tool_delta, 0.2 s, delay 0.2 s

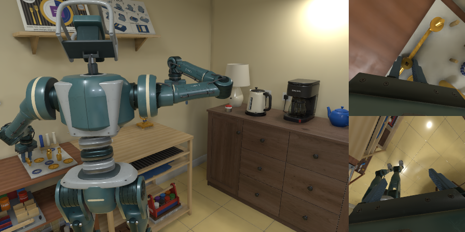R 1 287 1226, 0 100 0, 100 0 4, 110. L -939 666 1338, -23 97 11, 45 0 89, 27. Base. Camera 696, 0 28 96, 100 2 0

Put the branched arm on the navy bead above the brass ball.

R500501500 L520500422500500500487
